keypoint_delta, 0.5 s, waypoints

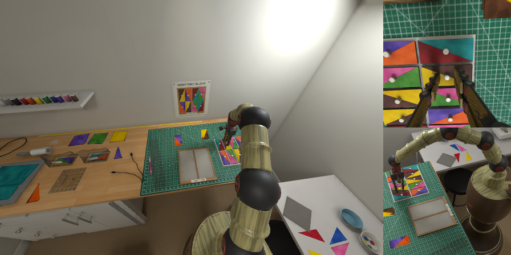R 297 826 694, 0 100 -1, -13 1 99, 33. Base. Camera 863, 0 69 73, 100 0 0

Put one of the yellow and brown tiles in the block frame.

R500502501495500532504500467
